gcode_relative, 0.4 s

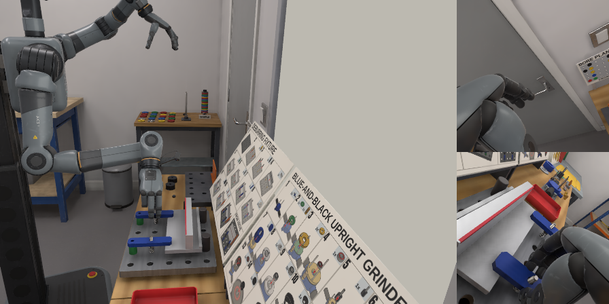R 353 -476 893, -3 -2 -100, -26 -97 3, 22, tips 17 29 123, 25 67 124, 6 67 124, -14 42 56. L 512 33 1384, 0 0 -100, -100 0 0, 96, tips 17 13 122, 29 -106 123, 6 -107 125, -18 -107 121. Base. Camera 159 -1385 1412, 41 85 -32, 91 -42 4

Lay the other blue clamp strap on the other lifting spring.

T1 G91 G1 X-0.1 Y0.0 Z5.3 A0.0 B0.0 C0.0 S24.8
T1 M100 (thumb) -4.1 -32.2 13.0
T1 M100 (index) 1.0 18.5 5.5
T1 M100 (middle) 0.0 18.4 6.8
